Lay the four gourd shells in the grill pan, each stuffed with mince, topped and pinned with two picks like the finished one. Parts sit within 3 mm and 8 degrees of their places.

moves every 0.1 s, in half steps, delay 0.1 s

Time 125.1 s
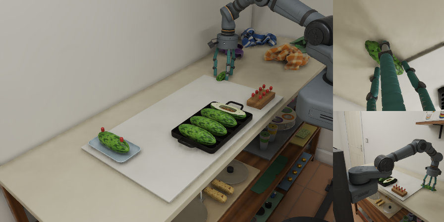C531 R566660607493599491590502456078e600559570

R500500500500500502483
hold
hold
R500500502
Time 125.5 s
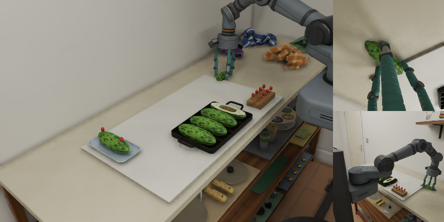C531 R567660607492599492590503456067e600559570

R500500502500500500493
hold
hold
R500500500500500500490
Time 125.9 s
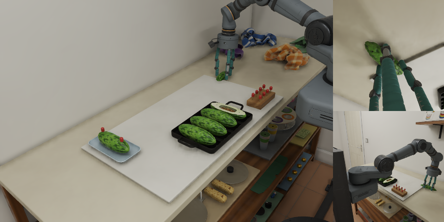C531 R567660607492599492590503456061e600559570

hold
R500502500500500500505
hold
hold
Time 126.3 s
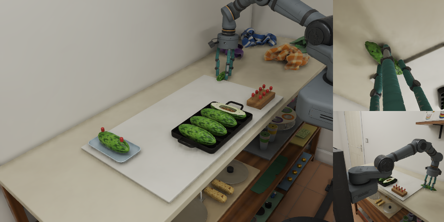C531 R567660607492599492590503456058e600559570

hold
R500498500500500500496
hold
hold
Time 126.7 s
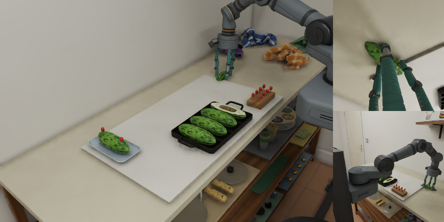C531 R567660607493599492590503456063e600559570

hold
R500500500500500500490
R500500500500500500490
hold
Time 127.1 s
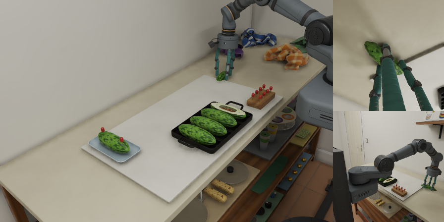C531 R567660607493599492590503456061e600559570

R500500500500500500494
hold
R500500500500500500490
hold
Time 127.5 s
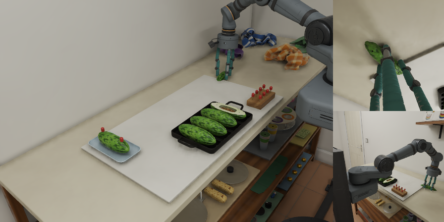C531 R567660607493599492590503456056e600559570

hold
R500500500500500500510
hold
hold
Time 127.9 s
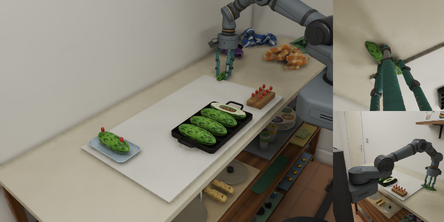C531 R567660607493599492590503456056e600559570

R500500500500500500497
hold
hold
hold
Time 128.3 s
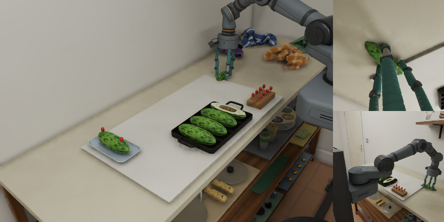C531 R567660607493599492590503456062e600559570

R500500500500500500492
hold
hold
hold
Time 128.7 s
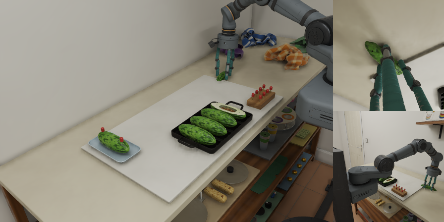C531 R567660607492599492590503456057e600559570

R500502500500500500490
hold
hold
R500500500500500500510
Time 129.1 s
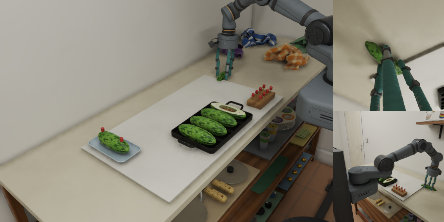C531 R567660608492599492590503456053e600559570

R500498500
hold
R500498500500500500497
hold
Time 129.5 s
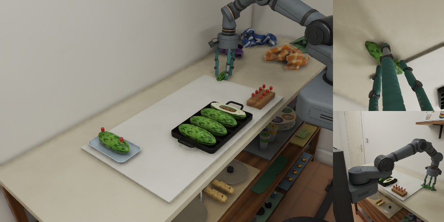C531 R567659608492599492590503456064e601558570

hold
hold
hold
R500498500
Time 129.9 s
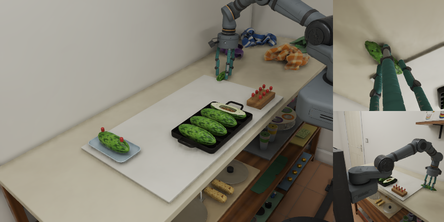C531 R567659608492599492590503456058e601558570

hold
R500498500
hold
hold
R500482500
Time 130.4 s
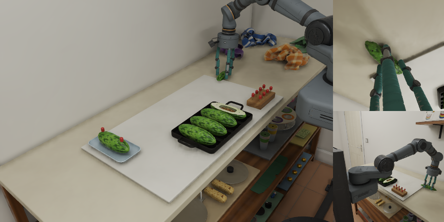C531 R567659608492599492590503456057e601558570

R499462496500498500500
R499456476502488500500
R496460450502478500500
R492468426504470501500
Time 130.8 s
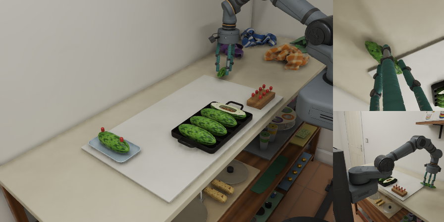C531 R567652604493599492592504462057e601553567

R491474410504464501500
R491478402504462499500
R491480402502462500500
R491484402502462500500
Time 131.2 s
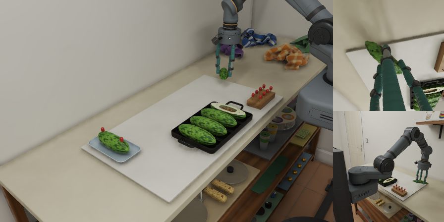C531 R565646585494600495599506487057e602539556

R491484402502462500500
R491482402502462500500
R491482402502462498500
R491484402502464498500
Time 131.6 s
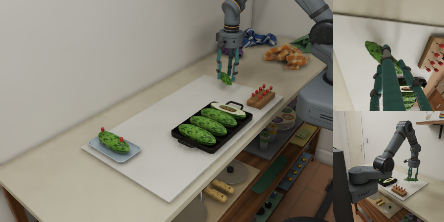C531 R563643567495600496599506512057e602530543

R489484402502464498500
R491484402502462498500
R491484402502462498500
R491486402502462500500
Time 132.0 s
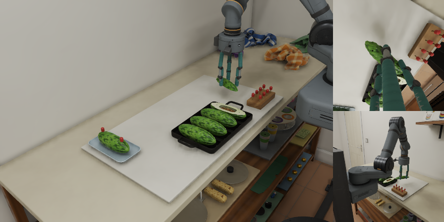C531 R561640546497600498592504539057e601524530

R489488404502462498500e498488449
R491496414502464498500e493494456
R492504430502464498500e489500465
R495512454500470498500
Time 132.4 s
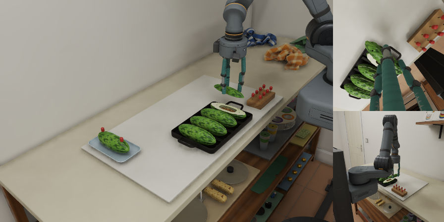C531 R559638523498600500575501566057e600521519

R497516476500478498500
R500512490500488498500
hold
R500500500498500500500
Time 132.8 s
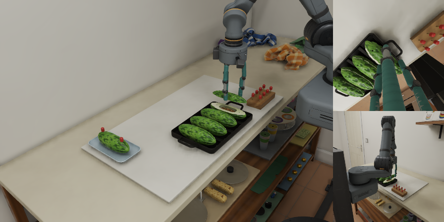C531 R559640519500600501565500576057e597522515

hold
hold
R492512479503500504500
R486524462505500505500
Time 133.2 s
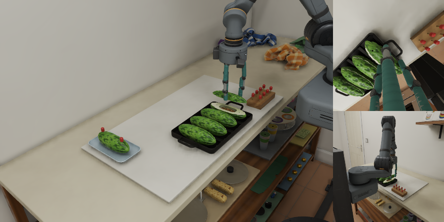C531 R559641519499600500566500575057e597522515

R490528467
R496526489500500502500
R502524500
R502522502
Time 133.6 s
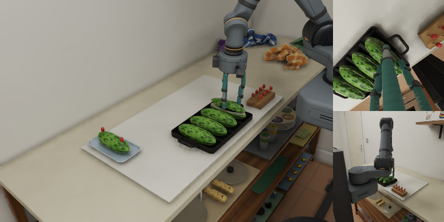C531 R557647513497600503566500576057e593524512

R500516500
R498510498
hold
hold
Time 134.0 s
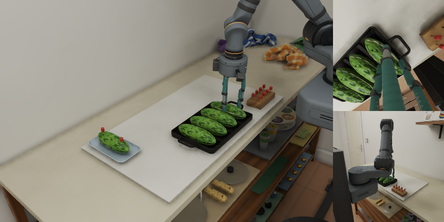C531 R557650513497600502566500576057e591526512

hold
hold
hold
R500500498500502500500
hold
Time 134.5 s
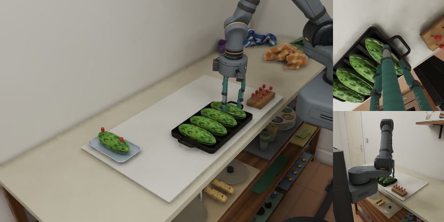C531 R557650513497600502566500575057e590526512

hold
hold
R500500500500500502512
hold
hold
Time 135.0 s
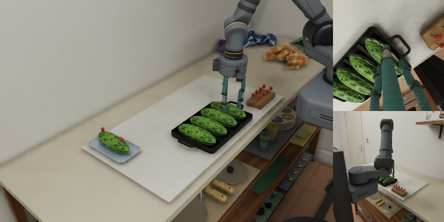C531 R557649513497600502566500575057e591526512

hold
hold
hold
R500496500
